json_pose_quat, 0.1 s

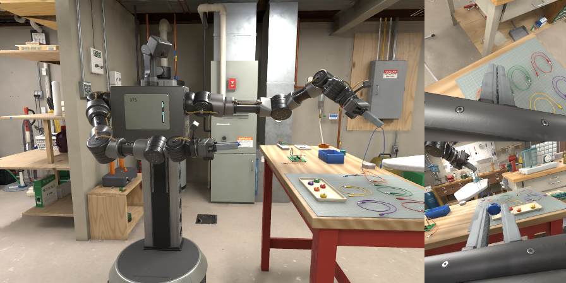R 460 406 986, 8 99 9, 100 -8 -1, 19. L 381 933 1058, 54 58 -60, 73 -69 0, 0. Camera 1358 374 1144, -99 -5 -16, -5 100 0
{"right": {"position": [0.460, 0.406, 0.986], "rotation": [0.502, -0.497, -0.458, -0.539], "gripper": 0.019}, "left": {"position": [0.381, 0.933, 1.058], "rotation": [0.178, -0.823, -0.354, -0.408], "gripper": 0.000}}

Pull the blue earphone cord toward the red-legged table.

{"right": {"gripper": 0.000}, "left": {"position": [0.382, 0.923, 1.067], "rotation": [0.174, -0.827, -0.352, -0.403], "gripper": 0.002}}
